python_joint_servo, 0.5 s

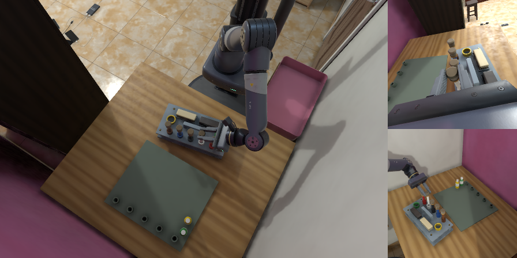R joints -30 44 76 -53 92 -54, 523 67 202, 12 -86 -50, -99 -14 1, 26. Torso joints 472. Base. Camera 824 168 1116, -31 -14 -94, -44 90 1
arm.servo_j([-0.532, 0.765, 1.334, -0.925, 1.601, -0.934])
arm.gripper.move(0.026)
torso.move(0.472)
base.move(0.000, 0.000, 0.000)

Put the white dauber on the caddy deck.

arm.servo_j([-0.533, 0.775, 1.347, -0.924, 1.589, -0.917])
arm.gripper.move(0.020)
